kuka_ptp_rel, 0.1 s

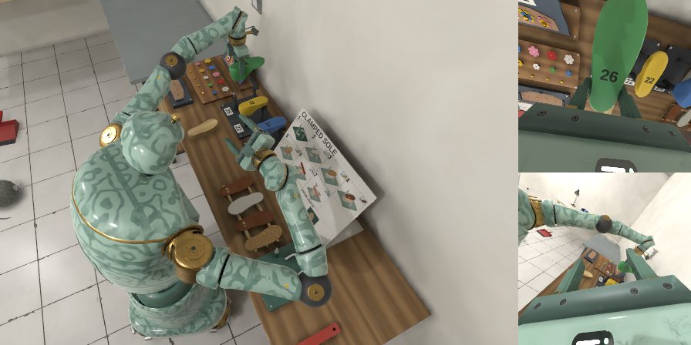R joints 95 53 -53 130 -59 33 101, 400 -22 377, -1 100 -1, 68 1 73, 75. L joints 130 25 -122 30 -105 124 127, 671 377 229, 0 2 -100, -19 -98 -2, 47. Torso joints 193. Base. Camera 89 -565 1059, 33 46 -82, 81 -59 0

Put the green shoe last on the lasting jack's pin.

R: PTP_REL {A1 -0.18, A2 0.07, A3 0.15, A4 -0.02, A5 0.14, A6 0.10, A7 -0.23}
L: PTP_REL {A1 0.69, A2 3.82, A3 1.31, A4 7.61, A5 -0.04, A6 -2.59, A7 5.74}
L: GRIP(37.5)
